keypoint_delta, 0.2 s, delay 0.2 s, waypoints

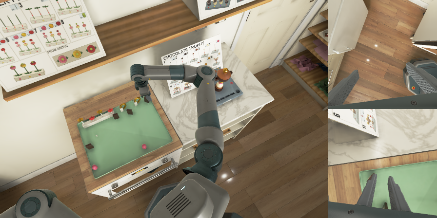R -106 1055 625, 14 99 6, 17 4 -98, 30. L -661 991 -233, 0 100 0, 52 0 85, 128. Base. Camera 2063, -1 89 46, 100 2 0

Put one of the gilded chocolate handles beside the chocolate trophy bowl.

R429520518489502500515498508 L500501499500499501500500501 B500500501
